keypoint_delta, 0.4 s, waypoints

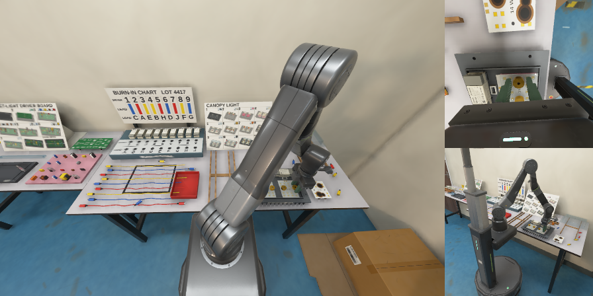R 357 648 379, -1 100 1, 5 1 -100, 31. Base. Head 0 45. Camera 709, 0 71 71, 100 0 0

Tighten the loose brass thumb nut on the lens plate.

R499500501501500481502500516 B500500500
